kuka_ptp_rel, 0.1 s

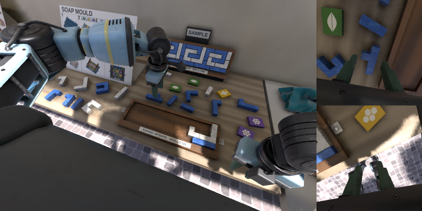R joints 115 46 -95 140 86 -87 -73, 323 -166 934, 1 -1 -100, -23 -97 0, 30. L joints 114 34 -95 93 -91 85 -32, 535 167 922, 1 0 -100, -100 2 -1, 50. Torso joints 427. Base. Head 21 53. Camera 172 27 1328, 56 21 -80, 36 -93 0

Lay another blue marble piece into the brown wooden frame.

L: PTP_REL {A1 -0.24, A2 0.13, A3 -0.10, A4 -0.04, A5 -0.20, A6 -0.22, A7 -0.15}
